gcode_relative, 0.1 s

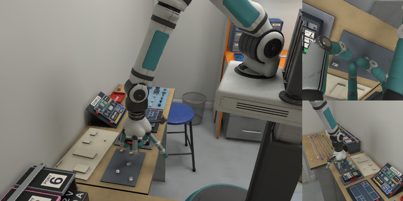R 417 294 45, 2 0 -100, 30 95 0, 13, tips 0 -14 131, 108 -35 133, 9 11 132, -9 12 131, -108 -35 134. Base. Camera 86 924 637, 35 -81 -47, -92 -40 0

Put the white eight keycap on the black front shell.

G91 G1 X-4.9 Y19.5 Z0.0 A0.3 B0.1 C-7.3 S14.5
